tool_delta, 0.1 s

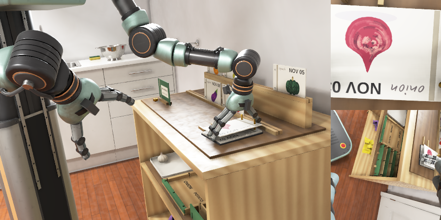R -149 202 619, 22 70 68, 62 -64 45, 126, tips 0 -75 146, 12 74 147, -12 74 147. L 192 362 927, -11 95 28, 92 -1 39, 126, tips 0 92 135, 12 -89 137, -12 -91 136. Base. Camera 390, -3 28 96, 100 10 0

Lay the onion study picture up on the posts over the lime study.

R499501500 L499500503501500501500t500501498i500497498m500497498 B500500500
